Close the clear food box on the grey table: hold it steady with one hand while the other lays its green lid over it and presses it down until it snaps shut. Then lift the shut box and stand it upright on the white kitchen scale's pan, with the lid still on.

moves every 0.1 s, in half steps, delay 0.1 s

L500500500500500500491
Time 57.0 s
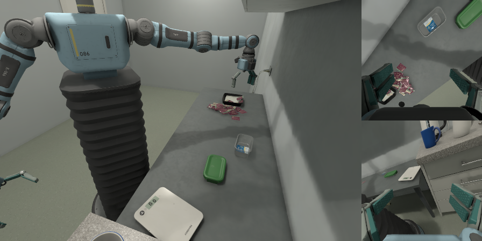C531 R377619332593534485472535411120e327569392 L588577483500600500410500457120e528521484

R526506515497492500500 L518510487506494489500
R568518536493478498496 L543528468518484472481
R598522550490470498500 L559542449519478457500
R608520555489466499500 L560550438511476448486
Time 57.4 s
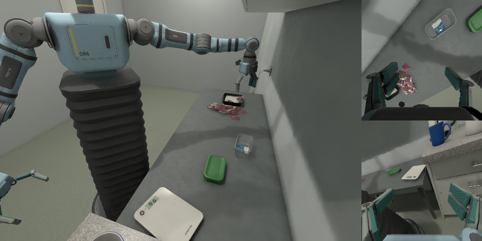C531 R389622338594532495485532406116e333573392 L595582477517598511416520449100e527527484

R607514556487466498500 L547552433500478448500
R606510559487464498496 L532554430487482448486
R605504560485464497500 L511556430474486454500
R606498559482464497500 L490560430463490460486
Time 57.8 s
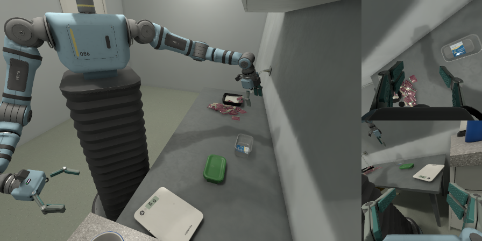C531 R409625348594531513506524403112e344576393 L602591465545588512434542438079e525533487

R605494560482464497500 L468564435455494473500
R605490560482462497496 L446570441450498485489
R603482559479462497500 L424570452449500499500
R601478558478462496500 L408566463450500512500
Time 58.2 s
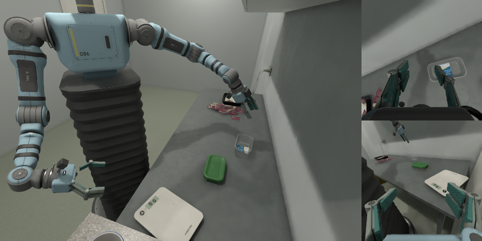C531 R434623362588533535535508407108e364579393 L592607451560579486444528422061e519536498

R576482545483472496500 L422548477462502514500
R537490521490486498500 L458524491
L487506498494502505500
R497498500
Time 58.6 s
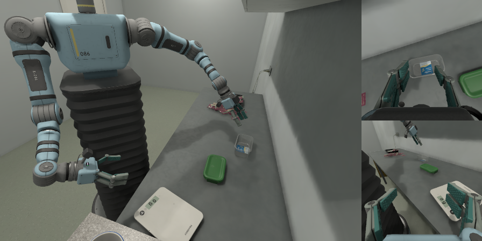C531 R444621368583534543546500411108e372579394 L583613448555578472443512419061e517534502

L497498500
R500500500 L498498501
hold
hold
